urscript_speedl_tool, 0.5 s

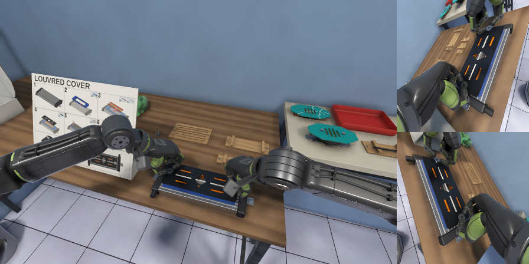R 107 473 313, 1 100 0, -40 0 92, 7, tips 18 31 107, 18 61 109, 6 44 64, -10 41 58, -22 41 52. L -90 475 372, 1 100 -3, -83 -1 -56, 6, tips 17 -31 107, 18 -61 108, 6 -44 65, -10 -43 57, -22 -41 52. Base. Camera 526, 0 64 77, 100 0 0

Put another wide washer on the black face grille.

speedl(in_tool([0.000, 0.000, 0.014, 0.00, 0.00, 0.00]), a=5) # right
rq_move(255) # right
set_thumb([0.000, 0.000, 0.000]) # right
set_index([0.000, 0.000, 0.000]) # right
set_middle([0.000, 0.000, 0.000]) # right
set_ring([0.000, 0.000, 0.000]) # right
set_little([0.000, 0.000, 0.000]) # right
speedl(in_tool([0.000, -0.002, 0.015, 0.00, 0.00, 0.00]), a=5) # left
rq_move(248) # left
set_thumb([0.000, 0.000, 0.000]) # left
set_index([0.000, 0.000, 0.000]) # left
set_middle([0.000, 0.000, 0.000]) # left
set_ring([0.000, 0.000, 0.000]) # left
set_little([0.000, 0.000, 0.000]) # left
set_base([0.000, 0.000, 0.000])
